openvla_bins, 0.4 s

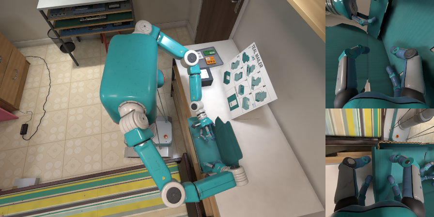R 265 334 904, -25 23 94, 55 -76 34, 58, tips 0 -35 123, 37 0 124, 0 36 123, -35 0 123. L 302 175 996, 41 89 -20, -82 46 34, 63, tips 0 38 123, 38 0 123, 0 -38 123, -32 0 123. Base. Camera 1014, -1 -46 -89

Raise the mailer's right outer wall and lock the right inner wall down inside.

108 130 120 133 85 135 114 128 128 128 128 128 128 128 127 128 128 128 128 128 128 128 128 128 128 121 128 128 128 128 128 128 128 128 128 128 128 128 128 128 128
